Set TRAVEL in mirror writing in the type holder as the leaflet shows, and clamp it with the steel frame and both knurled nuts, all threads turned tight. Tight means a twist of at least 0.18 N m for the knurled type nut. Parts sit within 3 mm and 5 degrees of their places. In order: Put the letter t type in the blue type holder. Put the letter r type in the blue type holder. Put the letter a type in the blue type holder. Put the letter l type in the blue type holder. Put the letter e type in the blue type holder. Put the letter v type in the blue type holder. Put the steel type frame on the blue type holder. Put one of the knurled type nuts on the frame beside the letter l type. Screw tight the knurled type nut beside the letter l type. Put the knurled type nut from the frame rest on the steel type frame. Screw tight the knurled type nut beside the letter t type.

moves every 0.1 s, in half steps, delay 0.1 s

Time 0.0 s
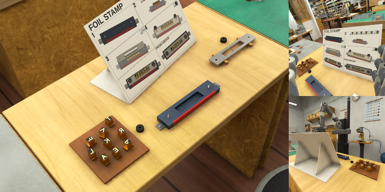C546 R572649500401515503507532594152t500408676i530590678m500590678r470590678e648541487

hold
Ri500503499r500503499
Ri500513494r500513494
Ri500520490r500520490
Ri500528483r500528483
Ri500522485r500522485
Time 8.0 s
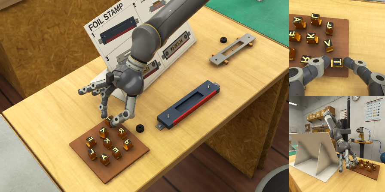C546 R461714432451576458433497574025t500474676i530625657m500523678r470625657e575605475

hold
hold
Rt500503500m500498500
Rt500505500m500496500
Rt500505500
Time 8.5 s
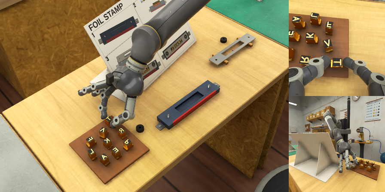C546 R461714433450576458433497574023t500475676i530625657m500522678r470625657e575605475

Rt500505500m500496500
Rt500502499i500499501m500497499r500499501
Rt500505498i500494505m500491497r500494505
Rt500509496i500493506m500485494r500493506
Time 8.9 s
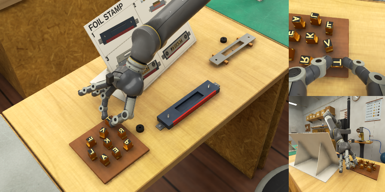C546 R461714433450576458433497574017t500479676i530624658m500519678r470624658e575605475

Rt500510496i500493506m500484494r500493506
Rt500511496i500492506m500484494r500492506
R501492502i500492506r500492506
R501482502i500492506r500492506
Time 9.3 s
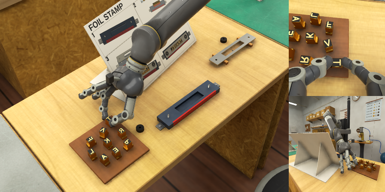C546 R461714433451576458433497574015t500480675i530614666m500518677r470614666e575604475

R500466500i500492505r500492505
R502452499i500492505r500492505
R502440499i500493504r500493504
R501432502i500492504r500492504
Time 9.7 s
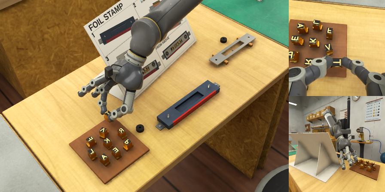C546 R461704432450576458433496574015t500480675i530605672m500518677r470605672e577597474

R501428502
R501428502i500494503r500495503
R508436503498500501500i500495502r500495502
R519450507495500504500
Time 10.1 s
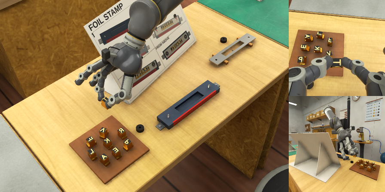C546 R462689433450576458433496574015t500480675i530597675m500518677r470598675e580585474

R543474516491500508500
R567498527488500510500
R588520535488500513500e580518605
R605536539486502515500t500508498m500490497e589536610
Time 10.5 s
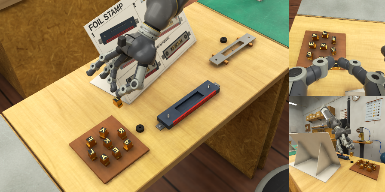C546 R475687438444569454434496575000t500487673i530595676m500507673r470595676e593584490

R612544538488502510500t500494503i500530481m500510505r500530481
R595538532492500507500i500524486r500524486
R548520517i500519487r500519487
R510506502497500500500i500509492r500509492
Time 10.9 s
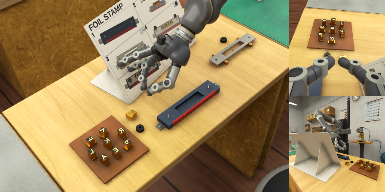C546 R494694445439562451435496576010t500482675i530618662m500515678r470618662e610592507

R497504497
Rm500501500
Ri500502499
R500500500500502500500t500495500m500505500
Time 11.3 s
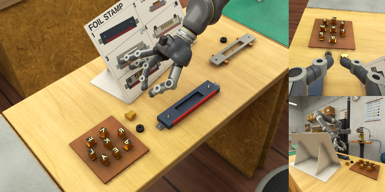C546 R494694444439562451435497576012t500481676i530625657m500517678r470624657e610592507

R499502498503510497500t500492500m500507500
R499502496505520493500t500493500
R496504493507534489500m500504500
R492508491510546484500
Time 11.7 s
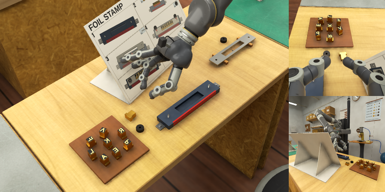C546 R493695444436566462447498585026t500474676i530625657m500523678r470625657e606586502

R491508492511550482500
R492506494510550484500
R493506495508548482500
R493506495507542484500
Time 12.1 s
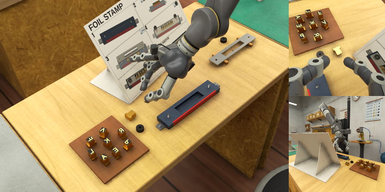C546 R492698443436576490481498598027t500474676i530625657m500524678r470625657e593570480

R492504494505538485500
R492504497503536485500e463466387
R492502497501536486500e468474388
R492504497502534487500e472480384
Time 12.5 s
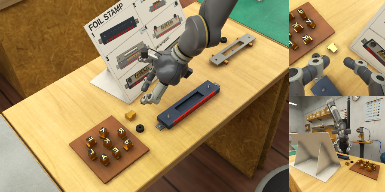C546 R490699443445583507509497600027t500474676i530625657m500524678r470625657e585563458

R490502495501530489500e478492413
R493502495499528490500e486506462
R494502500499528490500e486518499
R493506498500528487500e485528516
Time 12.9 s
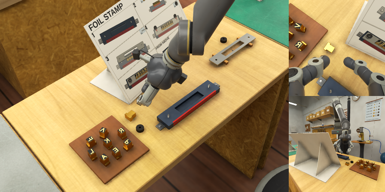C546 R489700442454587518531497595027t500474676i530625657m500524678r470625657e581564448

R489508496495538485500e481544530
R486510496492554481500e472562532
R484510500486564478500e465568511
R483514499482570479500e462570493
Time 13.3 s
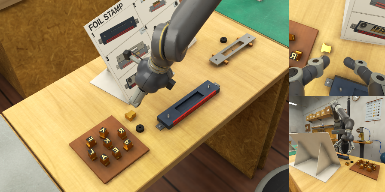C546 R487702442476594525564496577027t500474676i530625657m500524678r470625657e576575453

R482514497479572481500
R482514500479572484500e473578505
R484514503477570488500e481586530
R487516506474570491500e492588546
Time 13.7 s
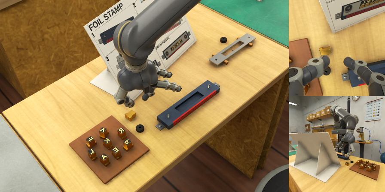C546 R483705441499599515595496532027t500474676i530625657m500524678r470625657e569593454

R487516509472572495500e497586552
R488516508473572499500e510576560
R490516506473572505500e519556568
R491516505472572508500e528528566
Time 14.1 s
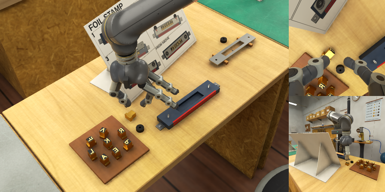C546 R481709442503600493597496478027t500474676i530625657m500524678r470625657e571609467

R493512504475568511500e527502559
R494512502479560513500
R496510501484548511500
R498508501489532509500
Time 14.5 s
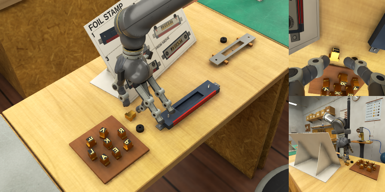C546 R479711443488597479577495436027t500474676i530625657m500524678r470625657e577608478

R498504501495516507500
R500500497497506503500
hold
R501500502
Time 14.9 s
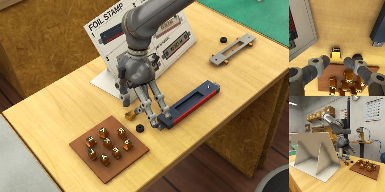C546 R479712442484596477572496431027t500474676i530625657m500524678r470625657e578607480

hold
R500502500
R498506501
R498514501
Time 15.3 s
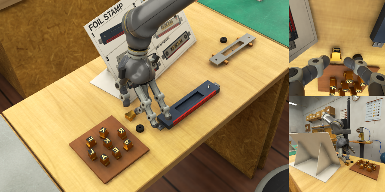C546 R478712443484596477572496431027t500474676i530625657m500524678r470625657e578607480

R497522500
R497524500
R498520501
R500514500
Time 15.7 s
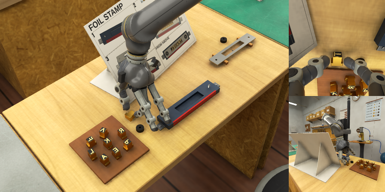C546 R478717443484596477572495431027t500474676i530625657m500524678r470625657e577611479

R502508499
hold
R501502502
hold
R500500500500500500500
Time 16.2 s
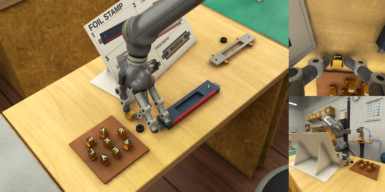C546 R478718443484596478572496431027t500474676i530625657m500524678r470625657e577611479

hold
Rt500505500m500495500
hold
Rt500505500m500495500
R500500500t500505500m500495500
Rt500502499i500499501m500495498r500499501
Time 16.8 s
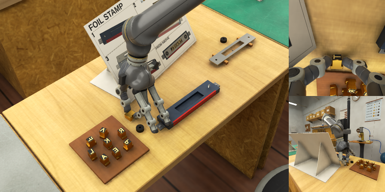C546 R478718443484596477572496431018t500479676i530625657m500520678r470625657e577611479

Rt500506497i500496504m500488495r500495504
Rt500510495i500493506m500482492r500493506
Rt500511496i500492507r500492506
Rt500511496i500492506m500483493r500492506
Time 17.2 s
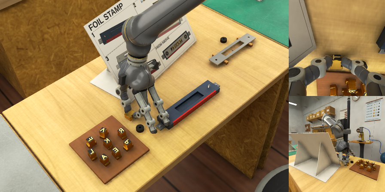C546 R478718443484596477572496431015t500480675i530621660m500518677r470619662e577611479

Ri500492506r500492506
R500498500i500492506r500492505
R501492502i500492506r500492505
R505484503503500500500i500492506r500492505
